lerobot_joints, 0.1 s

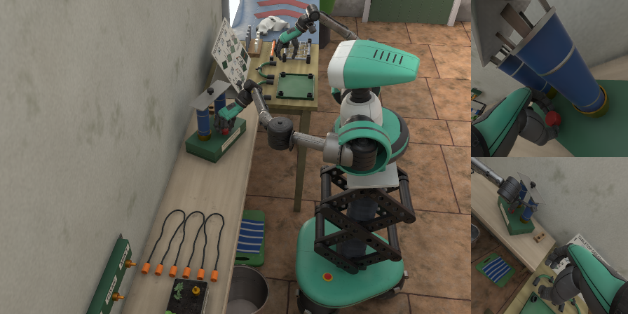R joints 119 110 -71 121 103 -88 2, 353 -432 272, 0 -1 -100, 98 20 0, 42, tips 15 18 125, 24 75 125, 7 76 126, -10 40 66, -21 39 60. L joints 97 -12 -91 58 44 -99 97, 590 -112 84, 9 11 -99, -87 -48 -13, 29, tips 15 -25 124, 23 -68 125, 6 -68 125, -10 -40 66, -21 -39 59. Torso joints 197. Base. Camera 289 1436 1316, 12 -74 -66, -99 -15 -2
{"right_j1.pos": 118.9, "right_j2.pos": 110.1, "right_j3.pos": -70.7, "right_j4.pos": 121.1, "right_j5.pos": 102.7, "right_j6.pos": -87.6, "right_j7.pos": 2.0, "right_grip.pos": 44, "right_thumb_x.pos": 14.8, "right_thumb_y.pos": 18.2, "right_thumb_z.pos": 124.6, "right_index_x.pos": 23.8, "right_index_y.pos": 74.8, "right_index_z.pos": 125.4, "right_middle_x.pos": 6.5, "right_middle_y.pos": 75.6, "right_middle_z.pos": 125.7, "right_ring_x.pos": -9.8, "right_ring_y.pos": 40.0, "right_ring_z.pos": 66.0, "right_little_x.pos": -20.9, "right_little_y.pos": 38.8, "right_little_z.pos": 59.7, "left_j1.pos": 97.2, "left_j2.pos": -12.4, "left_j3.pos": -90.7, "left_j4.pos": 58.5, "left_j5.pos": 43.5, "left_j6.pos": -98.5, "left_j7.pos": 96.5, "left_grip.pos": 30, "left_thumb_x.pos": 15.0, "left_thumb_y.pos": -24.5, "left_thumb_z.pos": 124.3, "left_index_x.pos": 23.2, "left_index_y.pos": -68.4, "left_index_z.pos": 124.9, "left_middle_x.pos": 6.4, "left_middle_y.pos": -67.8, "left_middle_z.pos": 125.3, "left_ring_x.pos": -10.0, "left_ring_y.pos": -40.4, "left_ring_z.pos": 66.0, "left_little_x.pos": -21.4, "left_little_y.pos": -38.9, "left_little_z.pos": 59.3, "t1.pos": 197.3, "forward.pos": 0.0, "left.pos": 0.0, "turn_left.pos": 0.0}

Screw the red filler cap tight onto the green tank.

{"right_j1.pos": 118.9, "right_j2.pos": 110.0, "right_j3.pos": -70.6, "right_j4.pos": 121.1, "right_j5.pos": 102.8, "right_j6.pos": -87.8, "right_j7.pos": 2.0, "right_grip.pos": 44, "right_thumb_x.pos": 15.0, "right_thumb_y.pos": 18.1, "right_thumb_z.pos": 124.5, "right_index_x.pos": 23.7, "right_index_y.pos": 74.6, "right_index_z.pos": 125.4, "right_middle_x.pos": 6.5, "right_middle_y.pos": 75.7, "right_middle_z.pos": 125.7, "right_ring_x.pos": -9.8, "right_ring_y.pos": 40.0, "right_ring_z.pos": 66.0, "right_little_x.pos": -20.7, "right_little_y.pos": 38.7, "right_little_z.pos": 59.7, "left_j1.pos": 97.7, "left_j2.pos": -10.7, "left_j3.pos": -91.4, "left_j4.pos": 61.4, "left_j5.pos": 44.0, "left_j6.pos": -96.8, "left_j7.pos": 95.3, "left_grip.pos": 31, "left_thumb_x.pos": 15.0, "left_thumb_y.pos": -22.1, "left_thumb_z.pos": 124.2, "left_index_x.pos": 23.7, "left_index_y.pos": -66.2, "left_index_z.pos": 124.9, "left_middle_x.pos": 6.4, "left_middle_y.pos": -68.8, "left_middle_z.pos": 125.3, "left_ring_x.pos": -10.0, "left_ring_y.pos": -40.5, "left_ring_z.pos": 66.1, "left_little_x.pos": -21.1, "left_little_y.pos": -38.9, "left_little_z.pos": 59.0, "t1.pos": 196.6, "forward.pos": 0.1, "left.pos": 0.0, "turn_left.pos": 0.0}
